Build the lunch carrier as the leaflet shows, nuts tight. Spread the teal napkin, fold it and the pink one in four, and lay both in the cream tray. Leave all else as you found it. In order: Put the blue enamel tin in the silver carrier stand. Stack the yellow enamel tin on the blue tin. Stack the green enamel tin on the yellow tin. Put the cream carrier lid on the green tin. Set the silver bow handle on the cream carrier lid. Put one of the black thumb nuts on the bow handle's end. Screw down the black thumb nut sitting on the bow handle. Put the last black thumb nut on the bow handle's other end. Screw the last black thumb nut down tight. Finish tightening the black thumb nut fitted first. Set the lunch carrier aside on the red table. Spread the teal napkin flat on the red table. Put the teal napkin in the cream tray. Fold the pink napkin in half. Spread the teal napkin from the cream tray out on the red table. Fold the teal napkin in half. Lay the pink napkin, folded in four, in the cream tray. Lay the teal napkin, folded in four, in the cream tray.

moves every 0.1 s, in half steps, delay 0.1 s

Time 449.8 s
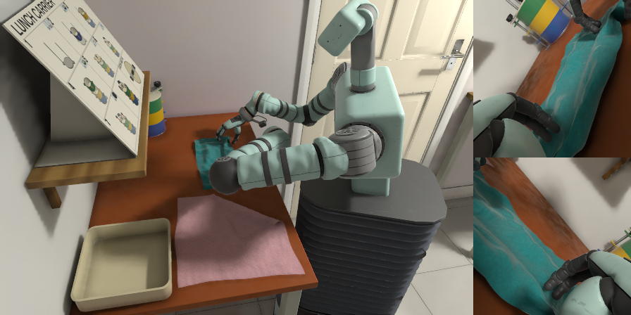C536 R489684529479598496405478476038t512514604i518565605m503564605e576678572 L497685483478598496593520469038t512486605i518435605m503436605e492632414

R508478499 L506478501500500498500
R510466501502500498500e482492504 L510466501501500496500
R510454501501500496500e475484507 L512454500501500496500
R510454499501500496500e475480511 L512456500
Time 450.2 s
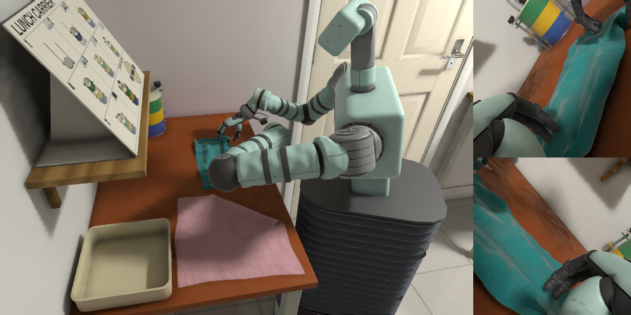C536 R490680530479598496405479475038t512514604i518565605m503564605e575677573 L498680483480598496593518469038t512486605i518435605m503436605e491630414

R510464501501500496500e479482511 L510464499500500498500
R508478501 L508478499
L504488499
R500496498
